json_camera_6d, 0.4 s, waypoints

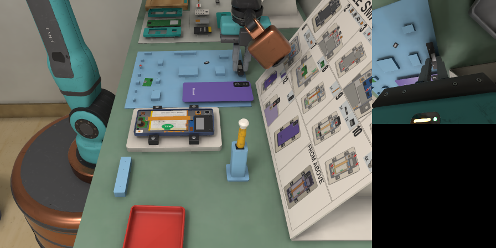R 136 -146 880, 0 75 66, 100 1 -1, 15. Camera 1364, -3 -75 -66
{"arm": {"position": [0.136, -0.146, 0.880], "rotation": [0.016, -0.660, 0.751, 1.000, 0.013, -0.011], "gripper": 0.015}}

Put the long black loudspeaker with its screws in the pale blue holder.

{"arm": {"position": [0.136, -0.143, 0.883], "rotation": [0.017, -0.662, 0.750, 1.000, 0.012, -0.012], "gripper": 0.013}}
